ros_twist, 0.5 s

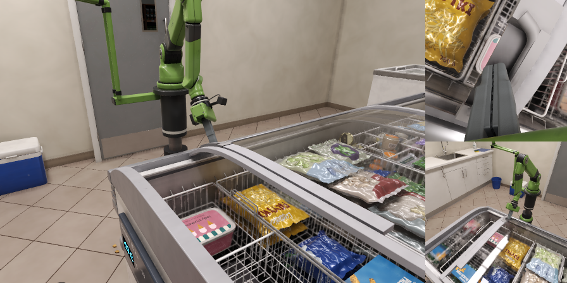R 397 -43 554, 59 1 -81, 57 -71 41, 0. Camera 1080 -498 906, -78 51 -38, 55 84 0

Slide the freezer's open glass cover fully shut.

twist: {linear: {x: 0.000, y: -0.222, z: 0.002}, angular: {x: -0.04, y: -0.10, z: 0.07}}
gripper: {position: 0.000}
